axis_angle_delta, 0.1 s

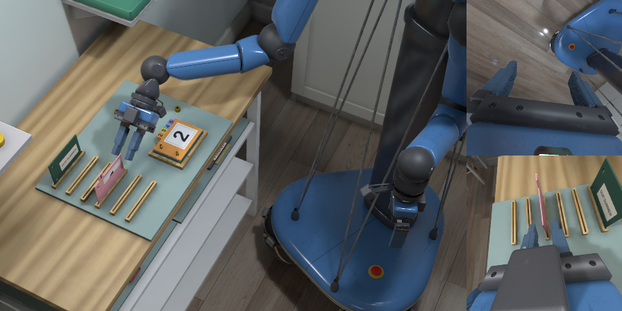R 645 -298 84, 73 35 -59, 43 -90 0, 28. L 267 282 106, 3 -1 -100, -69 -72 -1, 94. Base. Camera 1164 850 1607, -38 -50 -78, -80 61 0

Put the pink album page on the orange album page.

right position: 1.3 0.6 -1.1; rotation: -0.34 -0.12 -0.93 0.1
left position: 0.0 0.0 0.0
base: 0.0 0.0 0.0
